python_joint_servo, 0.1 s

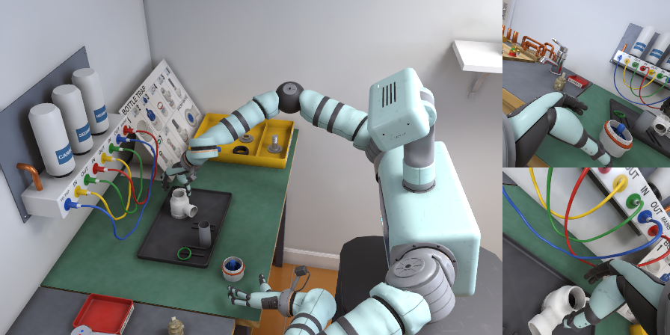R joints 106 54 -105 76 -124 61 -122, 692 -234 96, 0 0 -100, 96 -29 0, 66, tips 13 0 104, 18 79 106, 3 79 105. L joints 71 51 -103 133 117 105 -25, 443 58 47, 54 -78 -31, -83 -57 0, 77, tips 13 6 104, 18 -84 106, 4 -83 105. Torso joints 182. Base. Camera 343 818 991, 9 -80 -60, -99 -11 0
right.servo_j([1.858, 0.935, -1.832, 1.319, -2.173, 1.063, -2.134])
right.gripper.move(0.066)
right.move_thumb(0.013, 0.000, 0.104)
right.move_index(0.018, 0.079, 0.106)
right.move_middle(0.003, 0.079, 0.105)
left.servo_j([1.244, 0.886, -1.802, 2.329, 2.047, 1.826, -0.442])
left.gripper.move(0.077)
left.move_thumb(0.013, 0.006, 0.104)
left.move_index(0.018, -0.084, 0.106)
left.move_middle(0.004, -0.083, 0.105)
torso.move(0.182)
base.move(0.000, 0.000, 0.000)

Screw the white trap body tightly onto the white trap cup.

right.servo_j([1.833, 0.924, -1.834, 1.314, -2.193, 1.045, -2.105])
right.gripper.move(0.045)
right.move_thumb(0.013, 0.012, 0.104)
right.move_index(0.018, 0.068, 0.106)
right.move_middle(0.003, 0.067, 0.105)
left.servo_j([1.253, 0.794, -1.772, 2.226, 2.103, 1.801, -0.431])
left.gripper.move(0.072)
left.move_thumb(0.013, 0.003, 0.104)
left.move_index(0.018, -0.081, 0.106)
left.move_middle(0.003, -0.081, 0.105)
